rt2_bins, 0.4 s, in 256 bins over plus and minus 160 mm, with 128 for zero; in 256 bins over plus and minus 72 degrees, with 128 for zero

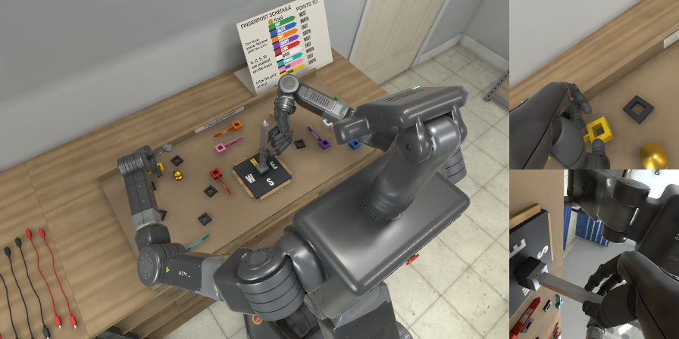R 400 -55 146, -2 90 -43, -100 -4 -4, 10, tips 15 34 124, 23 60 125, 0 58 125, -10 43 56, -22 42 51. L 622 246 40, -3 -21 -98, -99 14 0, 24, tips 16 -20 106, 17 -75 108, 6 -43 74, -10 -40 66, -21 -39 59. Base. Camera -76 328 1004, 43 -31 -85, -57 -82 1

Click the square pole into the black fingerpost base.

0 127 128 129 128 128 128 255 124 98 143 130 142 134 124 143 136 128 128 128 128 128 128 127 128 119 128 128 129 191 128 128 128 128 128 128 128 128 128 128 128 128 128 128 128 128 128 128
